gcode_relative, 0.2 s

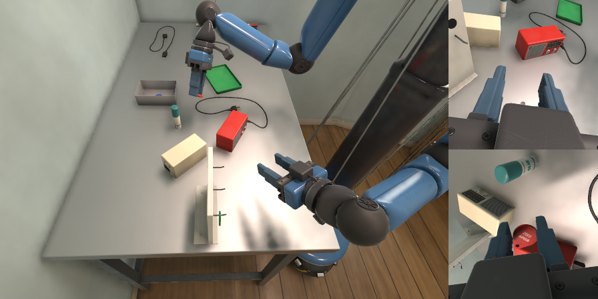R 480 -368 138, 42 33 -85, -64 -55 -53, 32. L 465 -4 163, 1 -91 -41, -100 -3 4, 43. Base. Camera 738 192 615, -35 -51 -79, -85 53 4

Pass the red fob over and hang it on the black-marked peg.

T1 G91 G1 X-10.1 Y43.8 Z9.9 A5.5 B-4.9 C3.7 S28.7
T2 G91 G1 X-13.3 Y-10.7 Z6.5 A-1.8 B-0.5 C-7.5 S43.4
